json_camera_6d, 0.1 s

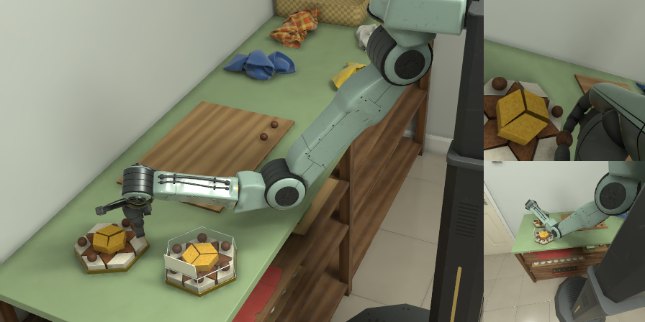R -272 176 1775, 9 81 58, -31 -54 79, 10, tips 22 35 129, 24 75 131, 8 53 80, -13 50 72. Base. Camera 1996, -8 -81 -58
{"arm": {"position": [-0.272, 0.176, 1.775], "rotation": [-0.948, 0.248, -0.198, -0.305, -0.536, 0.787], "gripper": 0.010, "thumb": [0.022, 0.035, 0.129], "index": [0.024, 0.075, 0.131], "middle": [0.008, 0.053, 0.080], "ring": [-0.013, 0.050, 0.072]}, "base": [0.000, 0.000, 0.000]}

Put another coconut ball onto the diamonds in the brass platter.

{"arm": {"position": [-0.275, 0.180, 1.772], "rotation": [-0.949, 0.241, -0.203, -0.304, -0.534, 0.789], "gripper": 0.007, "thumb": [0.022, 0.036, 0.128], "index": [0.024, 0.072, 0.130], "middle": [0.008, 0.053, 0.080], "ring": [-0.013, 0.050, 0.072]}, "base": [0.000, 0.000, 0.000]}
